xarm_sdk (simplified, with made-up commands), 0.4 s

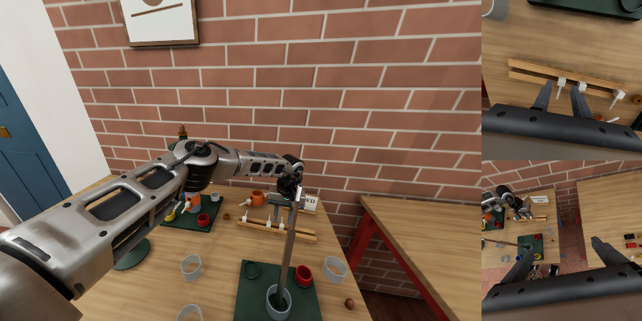R 339 -267 434, 54 20 -82, 34 -94 0, 110. L 571 68 66, 0 0 -100, -15 99 0, 36. Base. Camera 124 36 495, 83 36 -43, 40 -92 0
right.set_servo_cartesian([338.8, -266.7, 434.2, -179.9, -35.1, 19.8])
right.set_gripper_position(850)
left.set_servo_cartesian([570.8, 67.9, 65.6, 179.9, 0.1, -171.3])
left.set_gripper_position(277)
base.move(0.0, 0.0, 0.0)

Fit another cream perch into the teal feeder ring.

right.set_servo_cartesian([338.9, -266.7, 434.2, -179.9, -35.1, 19.8])
left.set_servo_cartesian([570.5, 68.0, 35.9, 179.9, 0.1, -170.9])
left.set_gripper_position(60)
